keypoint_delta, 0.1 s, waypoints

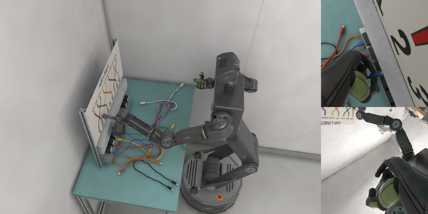R 234 1428 1451, -17 -98 -8, -47 15 -87, 17, tips 17 24 107, 17 69 108, 6 44 74, -10 40 66, -21 39 59. L -316 1576 1141, -25 69 68, 13 -67 73, 1, tips 15 -36 106, 18 -59 110, 7 -46 63, -10 -44 56, -22 -42 51. Base. Camera 1746, -1 77 64, 100 2 0

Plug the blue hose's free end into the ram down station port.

R499500500501500504497501496t500500500i500501500m500500500r500500500l500500500 L492488511496518480497510485t507475481i506527478m500500500r500500500l500499500 B500500500
